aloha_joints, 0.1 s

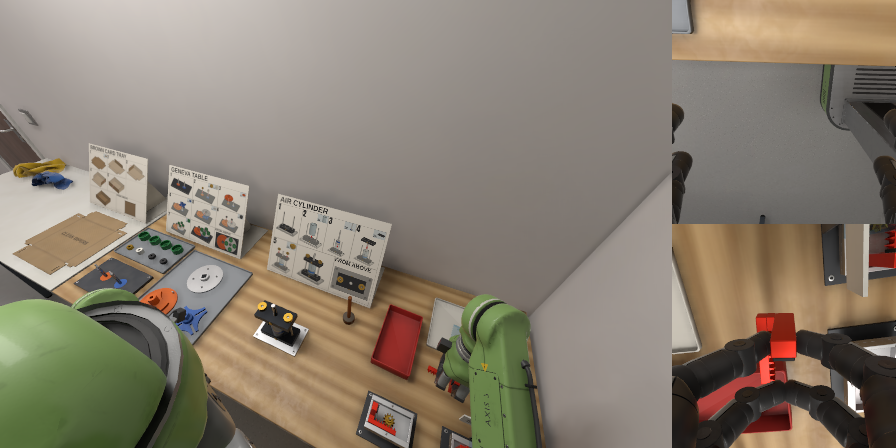R joints -14 -43 87 71 116 153 -44, 397 -121 146, 2 0 -100, -99 12 -2, 9, tips 18 -12 146, 18 13 145, -18 5 143, -18 -5 143. L joints 74 -60 91 88 75 -165 92, 153 444 169, 0 0 -100, 0 -100 0, 126, tips 18 74 147, 18 -74 147, -18 -74 147, -18 74 147. Torso joints 781. Base. Camera 109 34 787, 69 30 -66, 40 -92 0
[1.285, -1.050, 1.586, 1.530, 1.312, -2.880, 1.598, 1.00, 0.018, 0.074, 0.147, 0.018, -0.074, 0.147, -0.018, -0.074, 0.147, -0.018, 0.074, 0.147, -0.239, -0.742, 1.516, 1.243, 2.018, 2.665, -0.762, 0.08, 0.018, -0.012, 0.146, 0.018, 0.013, 0.145, -0.018, 0.005, 0.143, -0.018, -0.005, 0.143, 0.781, 0.000, 0.000, 0.000]

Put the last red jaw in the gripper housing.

[1.286, -1.042, 1.572, 1.536, 1.313, -2.880, 1.597, 1.00, 0.018, 0.074, 0.147, 0.018, -0.074, 0.147, -0.018, -0.074, 0.147, -0.018, 0.074, 0.147, -0.391, -0.913, 1.577, 1.362, 1.966, 2.733, -0.717, 0.00, 0.018, 0.010, 0.134, 0.018, -0.018, 0.128, -0.018, -0.016, 0.130, -0.018, 0.017, 0.130, 0.783, 0.000, 0.000, 0.000]
